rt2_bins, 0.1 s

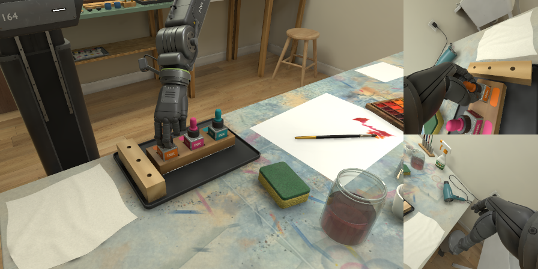R 569 -200 348, 0 0 -100, 100 0 0, 81, tips 13 -10 103, 18 89 104, 3 90 105, -11 90 102, -24 88 86. L 566 90 78, 0 1 -100, -69 73 0, 19, tips 16 -23 104, 20 -56 105, 5 -54 105, -8 -36 47, -18 -35 43. Base. Camera 1001 -169 442, -64 52 -57, 63 77 -1

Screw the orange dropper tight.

0 128 128 128 128 128 128 0 128 128 128 128 128 128 128 128 128 128 128 128 128 128 128 128 128 128 128 128 128 242 127 128 128 128 128 128 128 128 128 128 128 128 128 127 127 128 128 128
